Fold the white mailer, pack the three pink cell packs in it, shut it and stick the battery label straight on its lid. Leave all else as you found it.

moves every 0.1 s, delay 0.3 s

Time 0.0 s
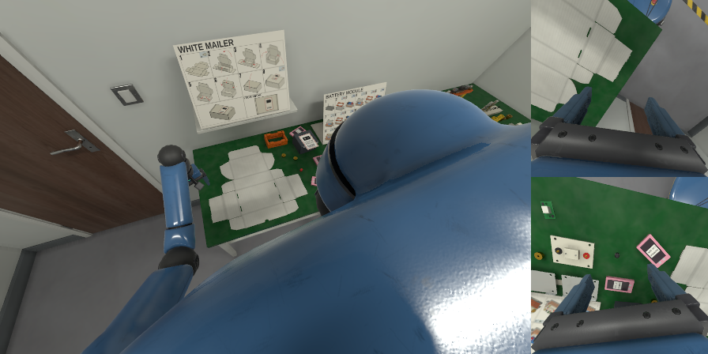C559 R603681381500600500422500437094e561634314 L427667331500600500422500437094e441633256

hold
B498498495
B493493482
B487486466
B481480451
B476476440
B474474434
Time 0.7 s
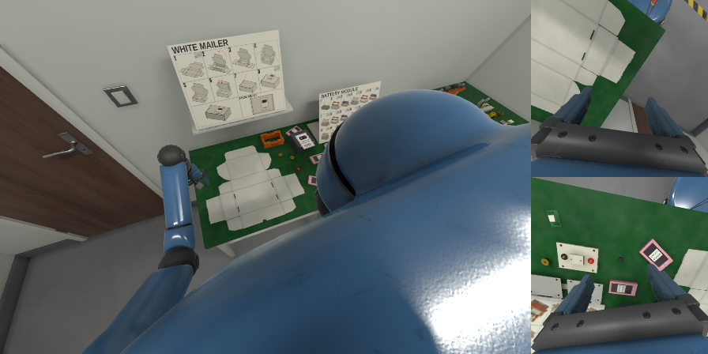C559 R604680381501600500422501437094e561634315 L428668331501600500422501437094e442633255

B474474434
B476476439
B480480449
B485485461
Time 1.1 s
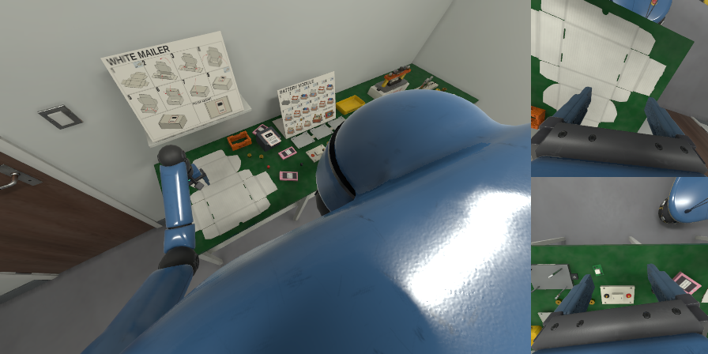C559 R603681381500600500422500437094e555634315 L427667331500600500422500437094e437633254

B492491477
hold
hold
hold
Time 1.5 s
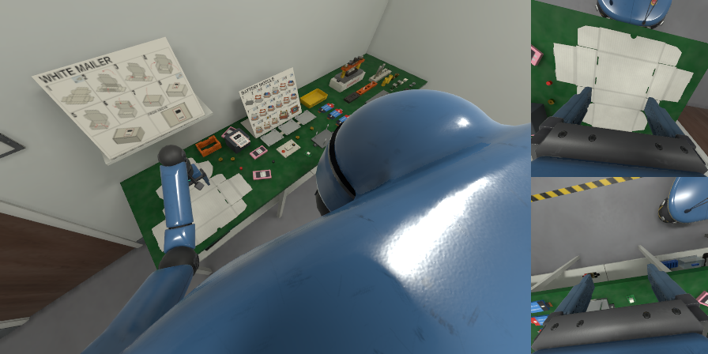C559 R603681381499600500422500437094e558634315 L427667331500600500422500437094e439633256

hold
hold
hold
hold
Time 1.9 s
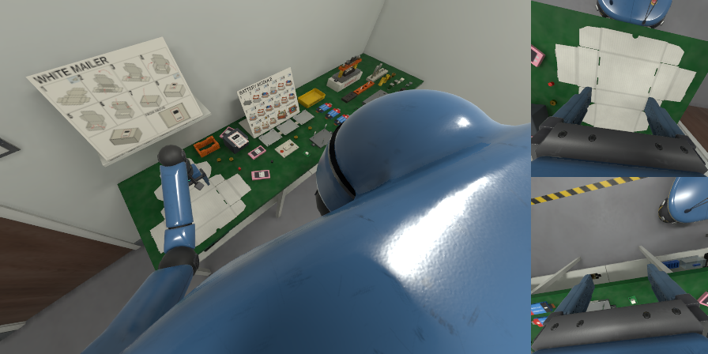C559 R604681381500600500422500437094e562634314 L428668331500600500422500437094e442633256

L500500500
hold
hold
R476501492500500500460 L494505491504500500460
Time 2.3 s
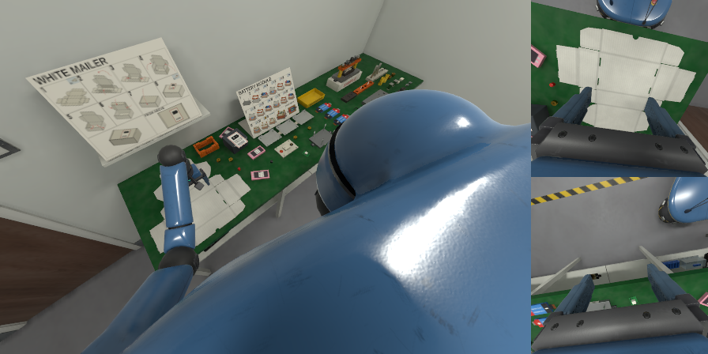C559 R603681381500600500422500437094e560634315 L427667331500600500422500437094e440633256

R452503483499500501460 L490509483508500501460
R443504479499500501460 L488511478506500500460
R442503480500500501460 L487510476
R442504481501500501460 L488511477
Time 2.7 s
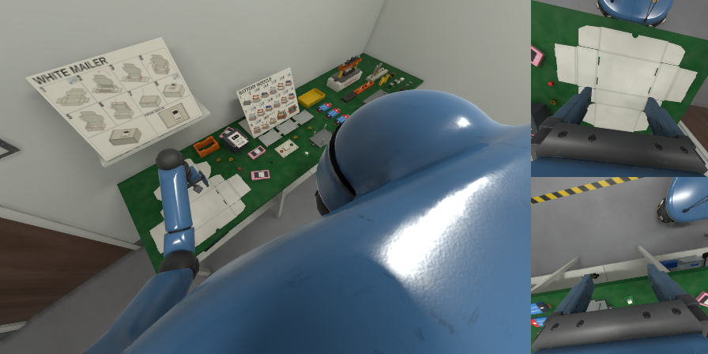C559 R596682379500600500422500437094e558636312 L425669328500600504422502437094e441634253

R443504482502500500469 L489512478499500499460
R443505482502500501500 L489511479498500499460
R443505481 L489511478498500499500
R443504481501500502500 L489511477499500499500
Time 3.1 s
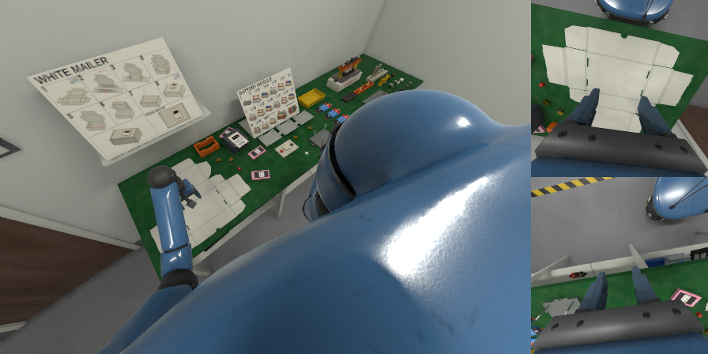C559 R571683371499600501422500437037e546644300 L421674319500600508422505437061e441640243

R443503481500500502500 L488511477499500498500
R443504480499500503500 L488511477499500498500
R443505481 L489511477498500499500
R443505481498500502500 L489512478499500499500
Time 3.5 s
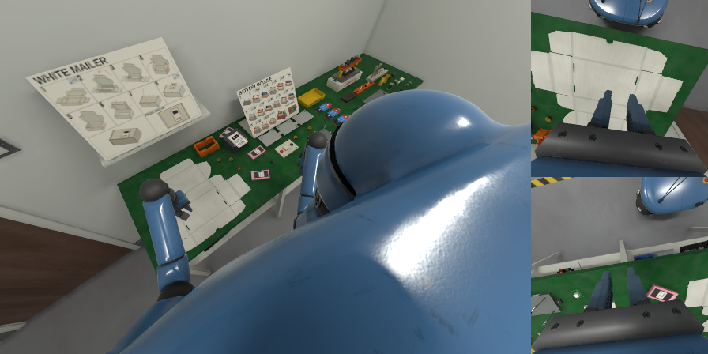C559 R546685363498600503422500437028e537648286 L415679309502600506422505437029e440643235

R443504481497500503500 L489512479500500499500
R443504480497500503500 L489513479
R443504480497500502500 L489514479501500499500
R442506480496500501500 L489515480
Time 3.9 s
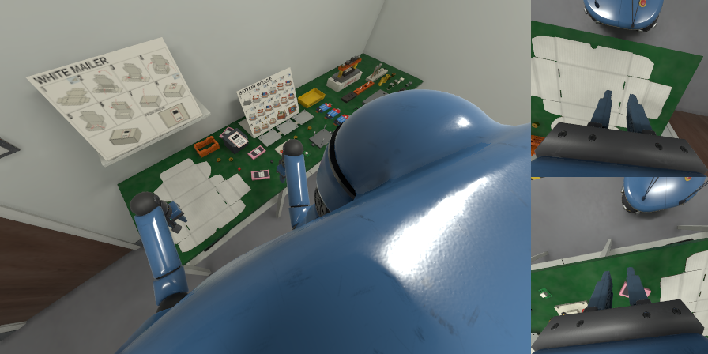C559 R521687354496600500423497437028e534649278 L410684299505600504423506437029e440646228

R443509481 L490516480501500499500
R444513482498500501500 L490517482
R445517483498500502500 L491518483500500499500
R448522483 L492519484500500499500
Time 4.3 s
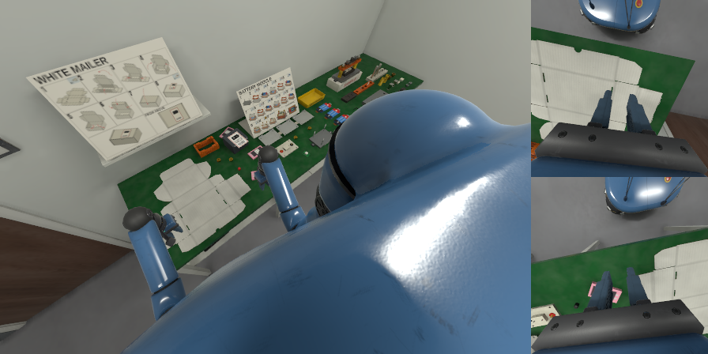C559 R497689346494600496423493437028e533649277 L405690290506600506423508437029e442647221

R453524485499500502500 L493518487501500499500
R471516490 L496511492
R489505497 L499504497
hold
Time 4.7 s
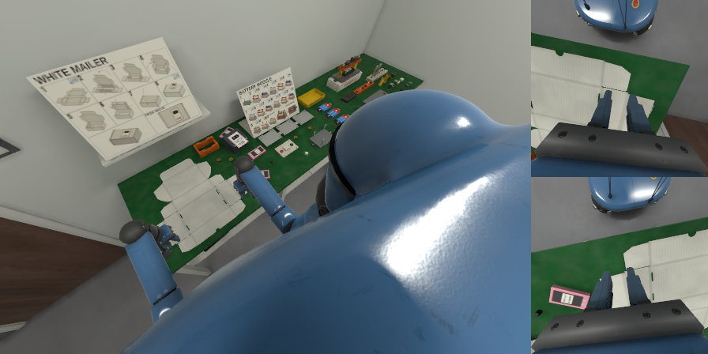C559 R474698338493600494423491437028e529649280 L402699283508599506423510437029e443648215

hold
hold
R500500500
R500502500 L500502500
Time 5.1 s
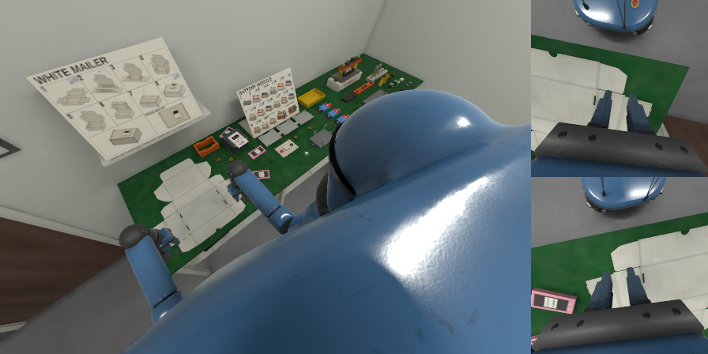C559 R469700336492599493423490437028e527648281 L401701281509599507423511437029e444648214

R500509500e501509499 L500509500e500509500
R500517500e500518499 L500517500e500518500
R500521500e500522500 L500520500e500522500
R500519500e500521500 L500519500e500521500
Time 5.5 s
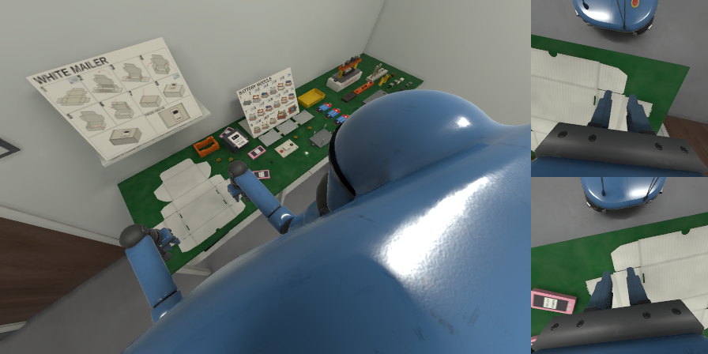C559 R469701336492599493423490437028e527648281 L401701282508599507423511437029e444648214

R500513500e500516500 L500514500e500516500
R500505500
hold
hold
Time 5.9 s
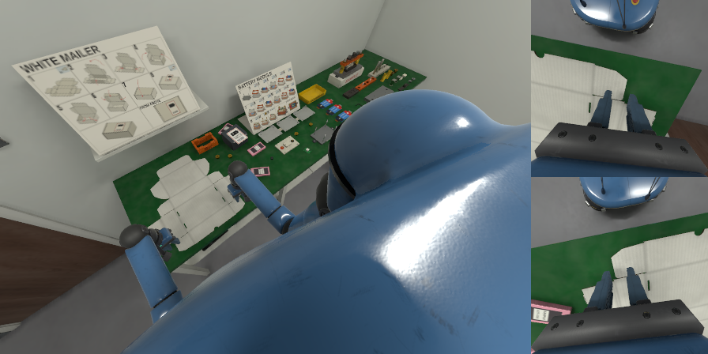C559 R469700336492599493423490437028e527648281 L401701281508599507423511437029e444648214

hold
hold
R501515500 L501515500
R502527500 L502527500
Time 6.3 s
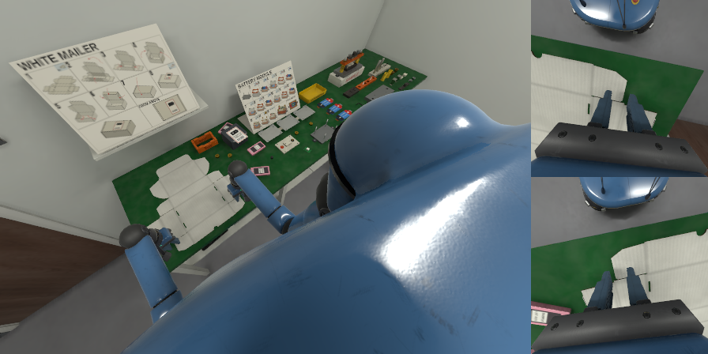C559 R469700336492599493423490437028e527648281 L401700282508599507423511437029e444648214

R501523500 L502523500500501501500
R499512500501501501500 L502512501
R498505498 L503505502500500500500
R496504496500500500500 L504503503
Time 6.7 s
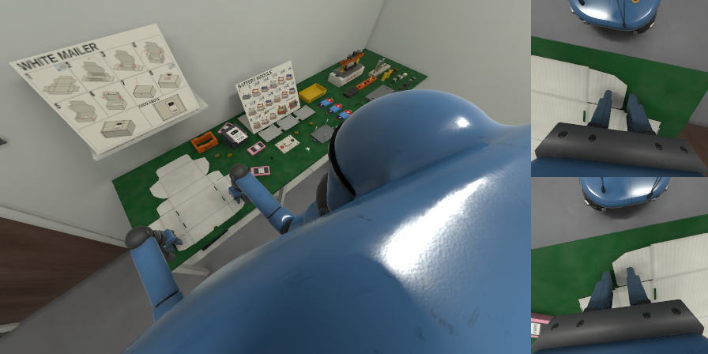C559 R469708336492599493423490437028e527648281 L401708282508599507423511437029e444648214

R495504495 L506503504
R495503494 L507502504
R499503489 L510502498
R506503484 L512502490
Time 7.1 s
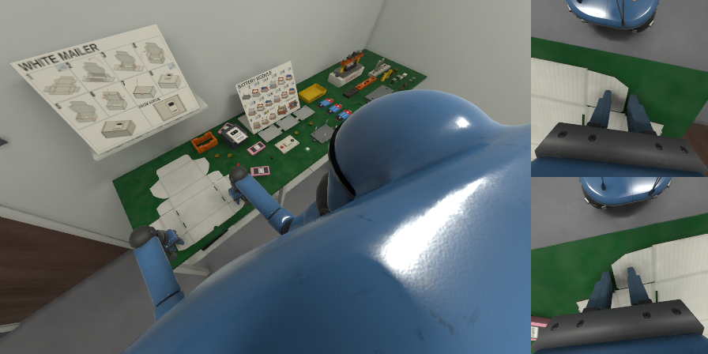C559 R468709337493600495422491438030e527648281 L402709283507600506422509438030e444648214

R513503478 L517502483
R516503475 L520502480
R515503476 L520502480
R513502479 L518501484
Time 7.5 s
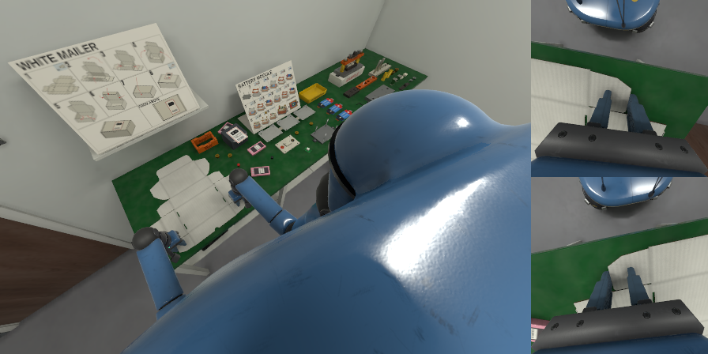C559 R470709332493600496423492437030e529649278 L405709280506600506422509438030e447649211

R507497486 L512496491
R500490492 L507489499
R494481494497500502500 L507481505501500497500
R490476492497500503500 L510476508502500497500
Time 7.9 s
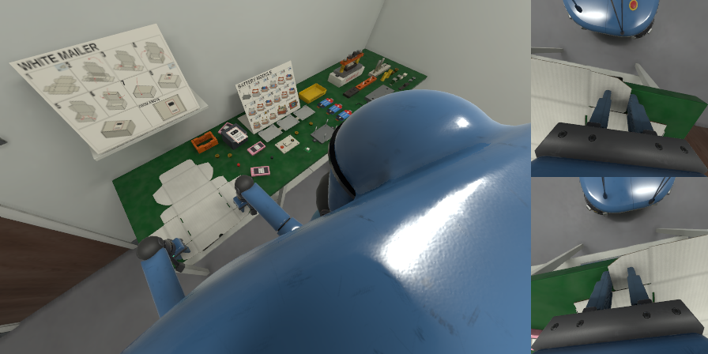C559 R476709326492600496423491437030e535649272 L411709273506600506422509438031e451649204

R485475488496500504507 L515475512504501495506
R481477485495500506500 L519478516505501493500
R476483482494500507500 L523484519505501493500
R474490479494500506500 L525490521505500494500
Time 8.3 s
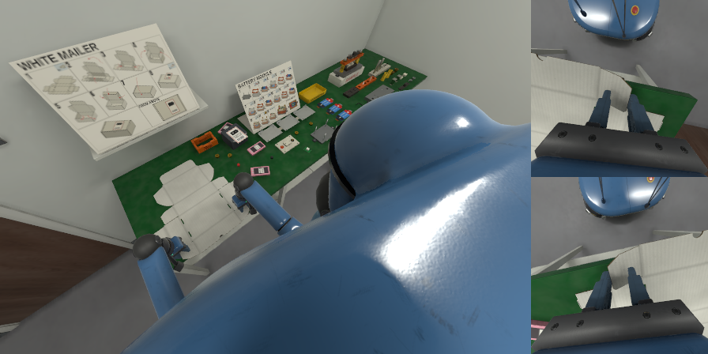C559 R474700323491599494422490438031e536649271 L413700274508599507423510437032e452649203

R472499478495500506500 L527499522505501494500
R473506479494500507500 L526506522505501493500
R475514481494500507500 L524514520505500493500
R477521483495500506500 L521520518505500493500
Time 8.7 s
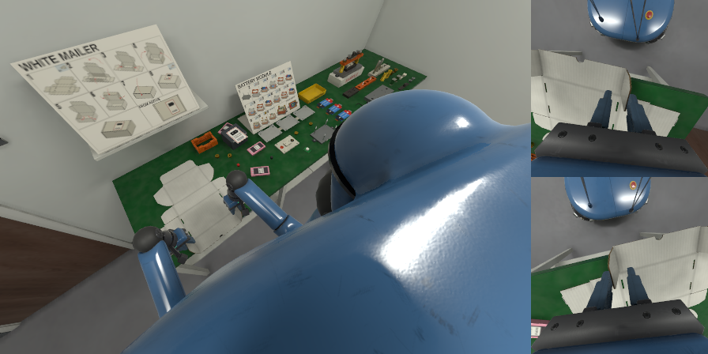C559 R465692317485598488423481439029e534649274 L422692282514598513424519438029e450649206

R482526487495500505500 L517525514505500494500
R486520489495500506500 L514520512505500494500
R491518492496500507500 L510519507505500494500
R495517494497500506500 L506517504505500495500
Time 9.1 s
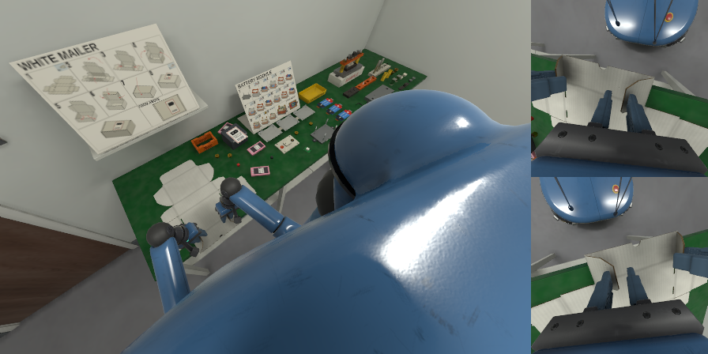C559 R455697308476595481425470441028e534649273 L432697290524595519426530440028e450649206

R498511497498500504500 L503511501503500497500
R500501500499500501500 L500501500
R506479505502500496500 L494479495497500503500
R514458512505500493500 L485458489494500507500
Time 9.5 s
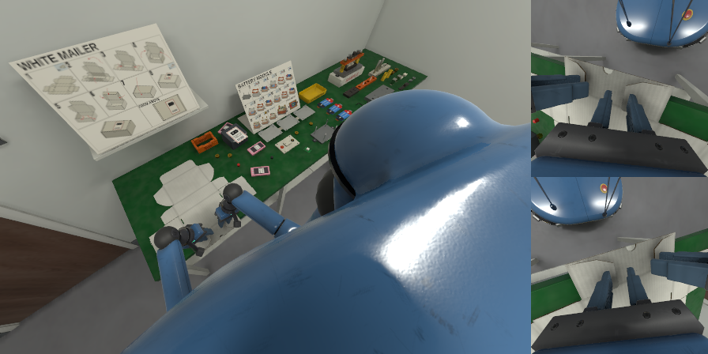C559 R451705305469592476428460443028e534649273 L436705293531592525429540443028e450649205

R521457525507500492500 L471457485494500508500
R527470537507500492500 L458470481494500508500
R528487548505500493500 L448486482494500507500
R527500555504500494500 L441499485495500505500
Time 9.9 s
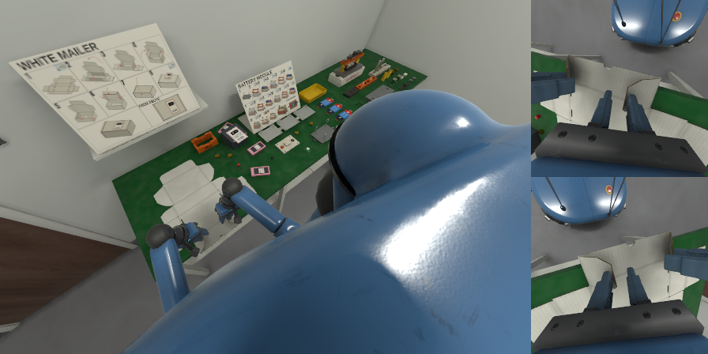C559 R456693309474594480426467441028e535649273 L432693289525594521426533441028e451649205

R527505557503500495500 L438506486496500504500
R526507557504500495500 L439508487496500505500
R523514555504500495500 L442514489496500505500
R519521552504500495500 L445521492496500505500
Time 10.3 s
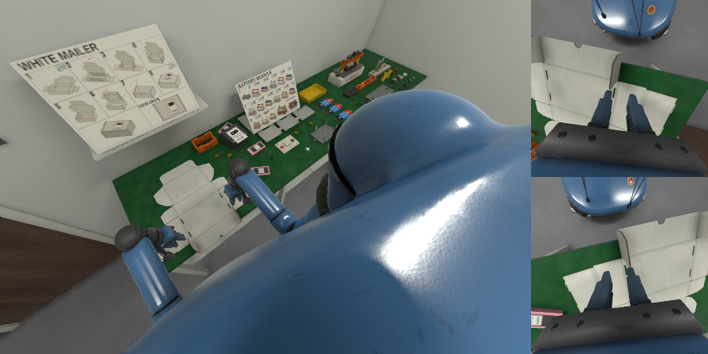C559 R469689333483598487424479439028e528649280 L405689281516598514424521439028e444649212

R512527543504500496500 L455527497496500505500
R505528532504500496500 L467528501497500504500
R502518518 L482518502498500503500
R501505507
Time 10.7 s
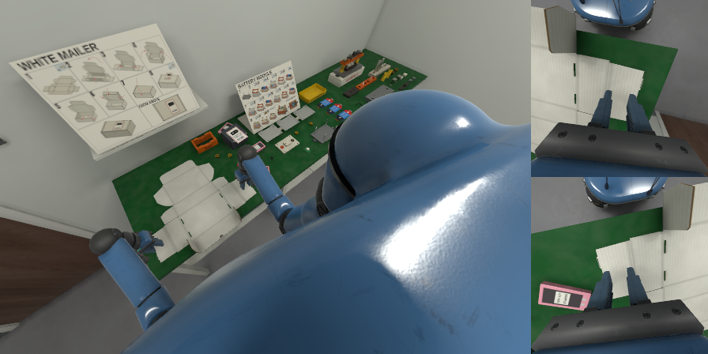C559 R476697353489599491423486438028e524647289 L384697279511599509423514438028e437647218

hold
R501499499
hold
hold
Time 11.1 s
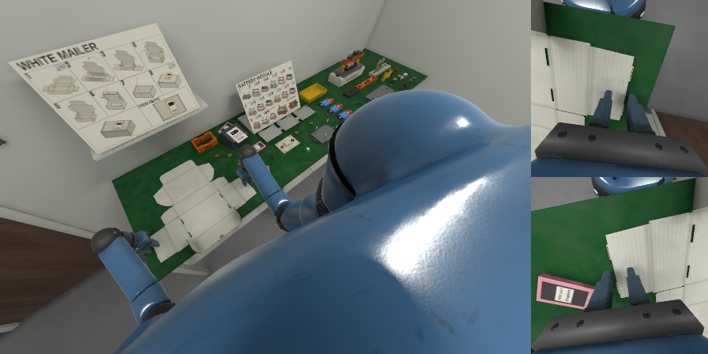C559 R477703359492599494422490438028e522646293 L378703279508599506422510438028e433646221

R499510501500499500500 L499510499
R499518501 L500519498500499500500
R499516500 L501517499
R499509499 L501509501
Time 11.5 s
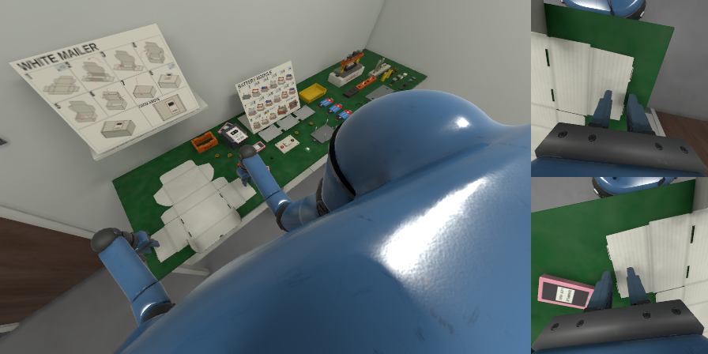C559 R477703359492599494422490438028e522646293 L378703279508599507422510438028e432646221

R498504498 L502504502
R496504497 L504503503
R495503496 L505503504
R495502495 L505501504
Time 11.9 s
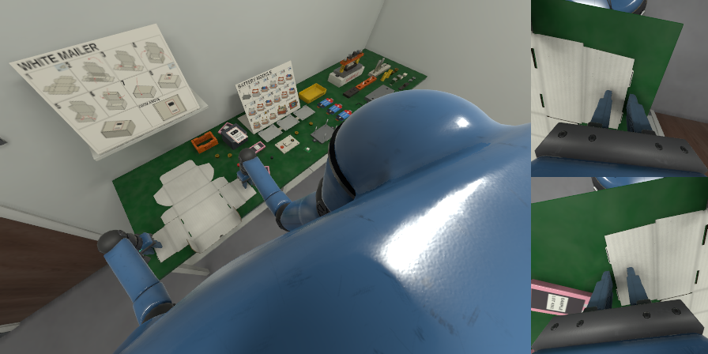C559 R476709359492600494423490437029e522646294 L378709279508600506423510437029e432646222

R496496496 L504496504
R496489497 L503489503
R495482495498500502500 L505481504502500498500
R493477493497500504500 L508477505503500496500
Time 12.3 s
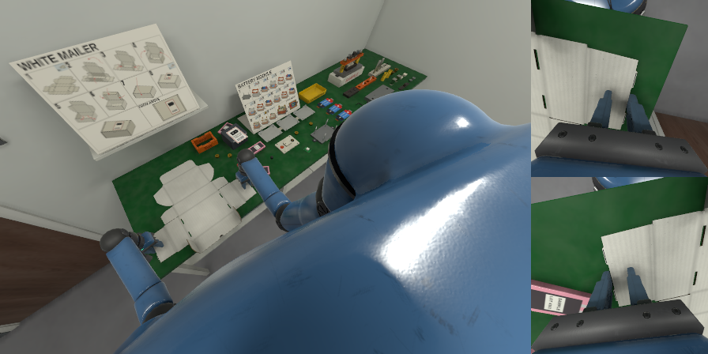C559 R475709358493600495423491437029e521646294 L379709280507600506423509437029e433646222

R489477490496499505500 L512477508504500496500
R486479488496499504500 L515479511504500496500
R483481485496500504500 L518482514503500495500
R480485483496500505500 L520486516503501495500
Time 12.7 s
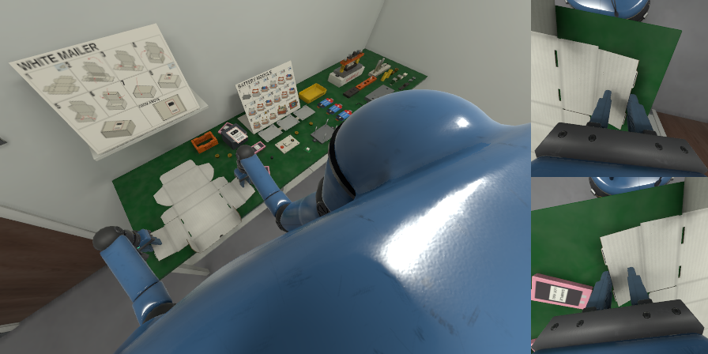C559 R474701357490599493423488438030e522646293 L381701281509599508423512437030e433646222

R479491482496500505500 L522490517504501495500
R479495482496500504500 L522495518504500495500
R480500483496500504500 L521500517503500495500
R482502484496500504500 L518501514503500496500
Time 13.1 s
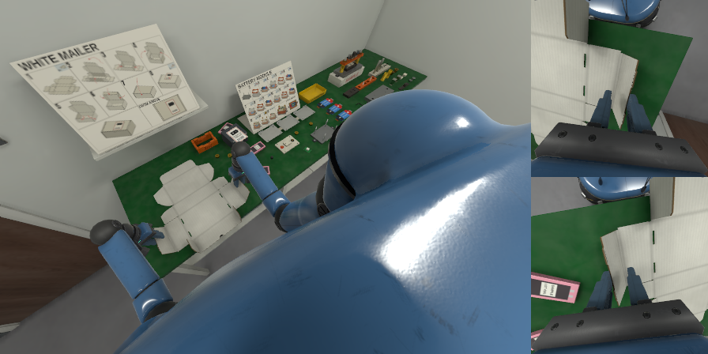C559 R467692352485598489424481438029e520646293 L387692287514598512424518438029e433646223

R489496491 L511496508
R495489499 L501489505
R490492515502500498500 L487492513498500501500
R482502530504500495500 L475501524496500504500
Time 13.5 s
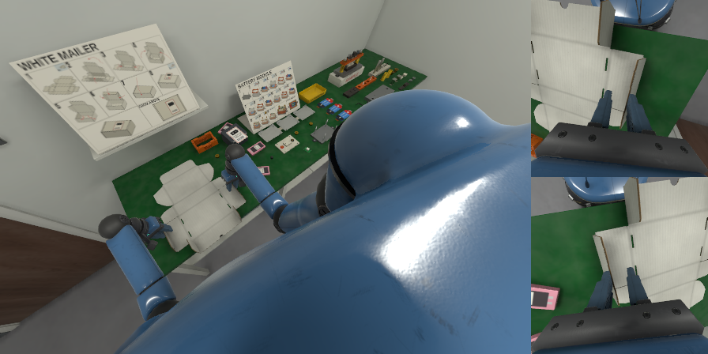C559 R459691345480597484425475439028e519646292 L395691293519597516425525439028e435646223

R476507537504500494500 L469507531496500506500
R476509537504500495500 L469510531495500506500
R479516532504500495500 L473516526496500505500
R484524524504500496500 L479523520497500505500
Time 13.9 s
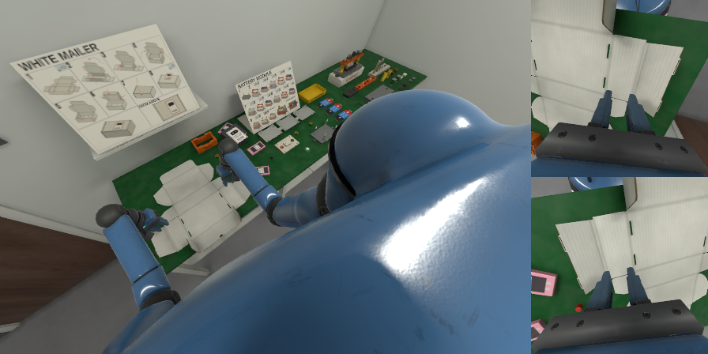C559 R452690356486598488424482438028e511641302 L386690302514598512424519438028e428642234

R491526513503500498500 L488526511
R497523505 L496523504
R500514501 L499514500
L500505500
